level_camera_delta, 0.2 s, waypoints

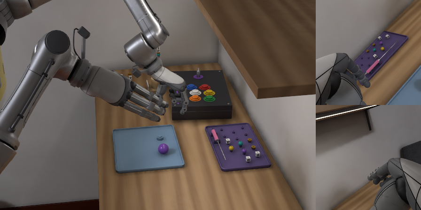R -47 558 1082, 56 66 50, 68 -2 -74, 104, tips 9 -10 133, 25 112 135, 7 113 135, -11 113 131. L 30 821 1510, 0 100 0, -99 0 13, 28, tips 13 -19 134, 17 -81 135, 6 -47 80, -11 -44 72. Base. Camera 1680, -1 47 88, 100 2 0

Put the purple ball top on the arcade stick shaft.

R500500500 L487506459499515500501t500500500i500499500m499500500r500500500 B500500500
